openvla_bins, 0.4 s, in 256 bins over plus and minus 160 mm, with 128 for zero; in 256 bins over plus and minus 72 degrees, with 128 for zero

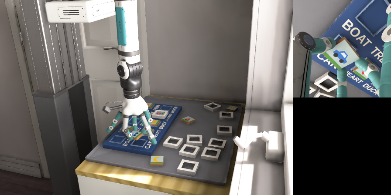R -42 132 1129, 6 92 38, 53 -35 77, 47, tips 0 -31 147, 100 -33 140, 18 26 147, -18 26 146, -101 -32 139. Camera 612, -6 -93 -37

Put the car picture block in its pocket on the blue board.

136 132 133 128 114 122 51 128 128 128 128 128 128 129 128 128 127 128 129 129 127 128
